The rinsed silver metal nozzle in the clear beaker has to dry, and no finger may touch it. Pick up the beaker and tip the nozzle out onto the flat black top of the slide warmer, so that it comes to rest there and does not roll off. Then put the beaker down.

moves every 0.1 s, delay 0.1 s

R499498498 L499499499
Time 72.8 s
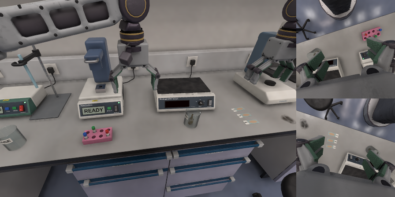C536 R610560362500600499401500486112e636512265 L490556345500600500401500487112e405516294

R495502498502498501500
R489509498504495503500
R484516498507491506500 L499498498
R480521497509488508500
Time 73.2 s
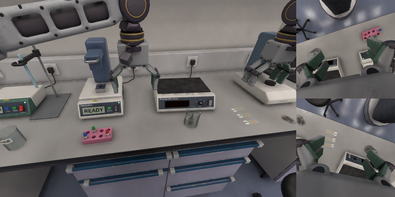C536 R608563362497600503402497481112e638515264 L490556345500600500401500487112e405516294

R477523497510487509500
R477523497511487510500
R478523498511487510500
R479522498511487510500
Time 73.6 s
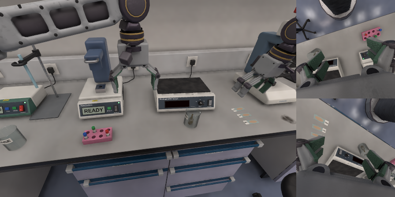C536 R598573362481597516408489462112e645530260 L490556345500600500401500487112e405516294

R479522498511486510500
R480522497511486510500
R482521497510487509500
R483520498510487509500
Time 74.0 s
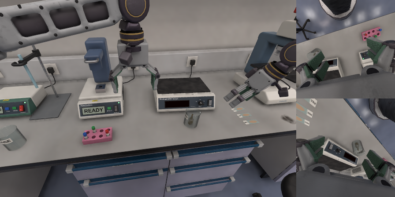C536 R590583362464590525420484442112e649554258 L489556345500600500401500487112e405516294

R483520498510487509500e495544493
R483521498511487509500e493540492
R486519499511487509500
R487519499511487509500
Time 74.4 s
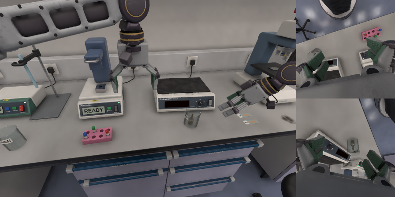C536 R584591362449581529433484427112e647575255 L489556345500600500401500487112e405516294

R487519499510487510500
R488518499510487510500
R489517499511486509500
R490517499511487509500
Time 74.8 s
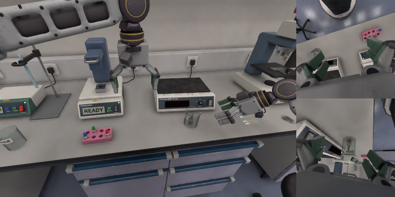C536 R579600362433568529451488414112e642590252 L490556345500600500401500487112e405516294

R491515499510488508500
R493513499508489507500
R495509499506492506500
R496506499505494505500
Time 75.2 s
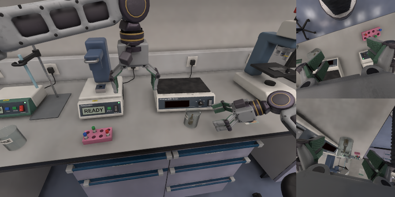C536 R575607362419554524470497405112e636600251 L489556345500600500401500487112e405516294

R497503499503496503500
hold
hold
hold
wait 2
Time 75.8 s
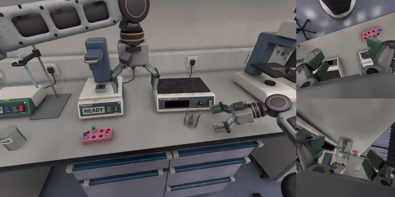C536 R574609362416550522474500403112e634604252 L489556345500600500401500487112e405516294

R499497498
R499497497
hold
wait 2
R489501502
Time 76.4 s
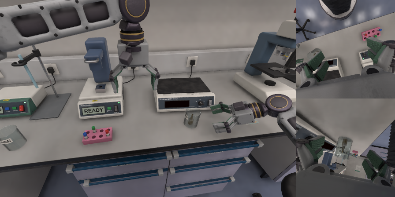C536 R574609362416550522474500403112e634604252 L490556345500600500401500487112e405516294

R477505506
R467507508
R463506509501500500491e494503516
R465504508e494503516
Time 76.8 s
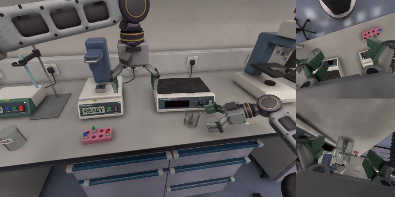C536 R568611364416550522474499403112e633605255 L489556345500600500401500487112e405516294

R470502507500501500489e493504515
R478500504500501500500e493504511
R485498502e494503508
R493498500
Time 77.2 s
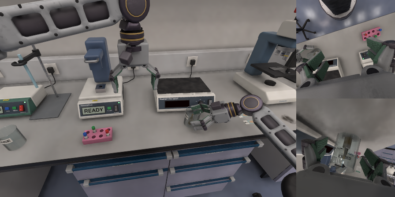C536 R553613367416550522474500403101e630606260 L490556345500600500401500487112e405516294

R497499499
hold
R499498499500500500460
R499498499500500500460
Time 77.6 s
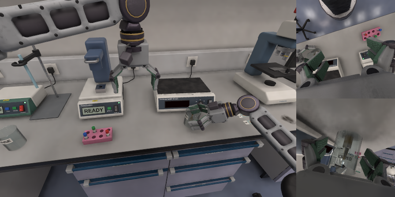C536 R552613368416550522474500403101e630607261 L490556345500600500401500487112e405516294

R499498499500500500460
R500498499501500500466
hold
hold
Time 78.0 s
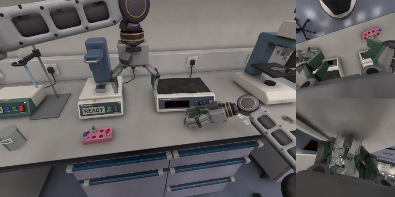C536 R552613368416550522474500403066e630607261 L490556345500600500401500487112e405516294

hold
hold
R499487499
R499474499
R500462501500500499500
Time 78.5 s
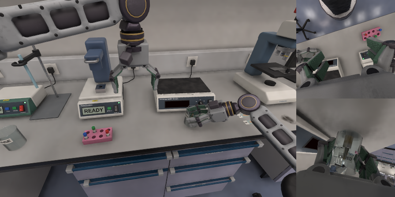C536 R552611368416550523474500403065e630606261 L490556345500600500401500487112e405516294

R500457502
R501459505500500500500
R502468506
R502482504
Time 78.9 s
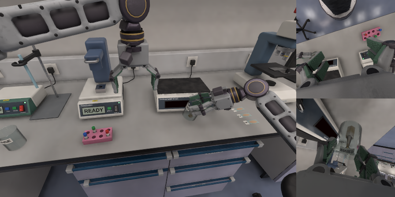C536 R552594370417551522474500403067e631601267 L490556345500600500401500487112e405516294

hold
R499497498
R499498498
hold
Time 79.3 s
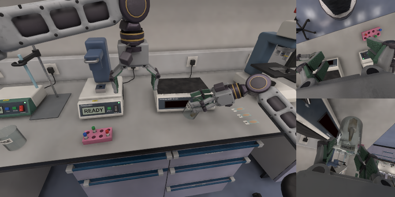C536 R553591371416550522474500403068e631600269 L490556345500600500401500487112e405516294

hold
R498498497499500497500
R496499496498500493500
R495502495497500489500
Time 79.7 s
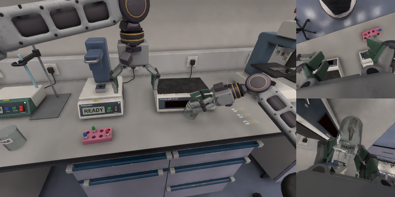C536 R552591370418553522474500403067e631599270 L490556345500600500401500487112e405516294

R495506494497500487500
R496511494497500488500
R497515495497500490500
R498516496498500493500
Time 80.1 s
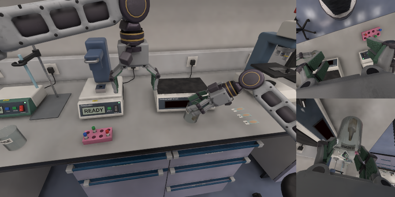C536 R551596369428567519474500403067e633594273 L490556345500600500401500487112e405516294

R499513498
R499507498
R499501498
hold
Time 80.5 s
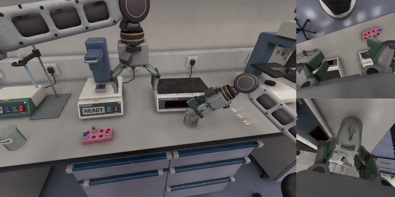C536 R550601368431570518474500403067e633594273 L490556345500600500401500487112e405516294

hold
R499499499
R500501500
R500503499
R500503499
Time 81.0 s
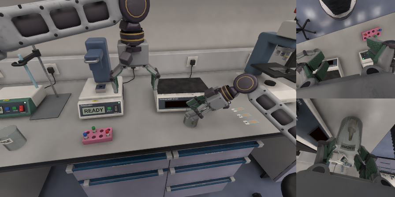C536 R550602368431570518474500403067e633594273 L490556345500600500401500487112e405516294

R499503499
R499498498
hold
hold
